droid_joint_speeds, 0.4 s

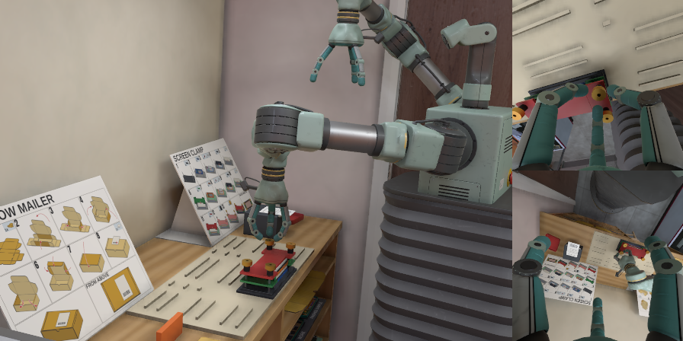R joints 131 9 -80 78 -108 145 113, 381 2 512, 0 0 -100, 0 100 0, 142, tips 0 -82 147, 71 41 147, -71 41 147. L joints 100 46 -112 113 -116 87 -23, 454 232 104, 1 0 -100, 44 -90 0, 33, tips 0 25 146, 22 -12 146, -21 -12 146. Torso joints 413. Base. Camera -282 1517 577, 51 -84 -20, -85 -53 6

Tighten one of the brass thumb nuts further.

[0.00, 0.00, 0.00, 0.00, 0.00, 0.00, 0.00, 0.00, 0.000, 0.000, 0.000, 0.000, 0.000, 0.000, 0.000, 0.000, 0.000, -0.12, 0.00, 0.06, -0.01, -0.08, 0.01, 0.52, 0.76, 0.000, 0.000, 0.000, 0.000, 0.000, 0.000, 0.000, 0.000, 0.000, 0.000, 0.000, 0.000, 0.000]
